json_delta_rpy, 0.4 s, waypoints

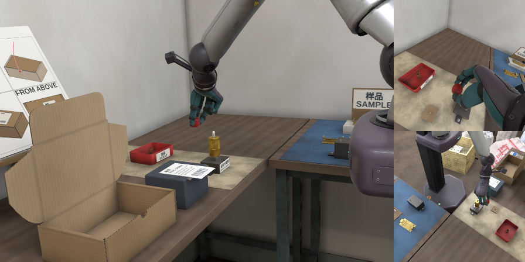R 612 -284 144, 35 0 -94, 1 -100 0, 21, tips 15 29 124, 24 65 126, 5 64 125, -10 43 56, -22 41 51. Base. Camera 93 828 431, 41 -88 -25, -91 -41 -6

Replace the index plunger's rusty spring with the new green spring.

{"arm": {"position": {"x": -55.5, "y": 2.2, "z": -0.9}, "rotation": {"roll": 0.1, "pitch": 0.3, "yaw": 0.0}, "grip": 0.07, "thumb": {"thumb_x": 3.6, "thumb_y": 36.9, "thumb_z": -17.0}, "index": {"index_x": -3.6, "index_y": -21.5, "index_z": -8.0}, "middle": {"middle_x": 0.3, "middle_y": -18.0, "middle_z": -8.6}, "ring": {"ring_x": -0.3, "ring_y": -0.6, "ring_z": 0.1}, "little": {"little_x": 0.4, "little_y": 0.0, "little_z": 0.0}}, "base": {"forward": -0.7, "left": -0.1, "turn_left": 0.0}}
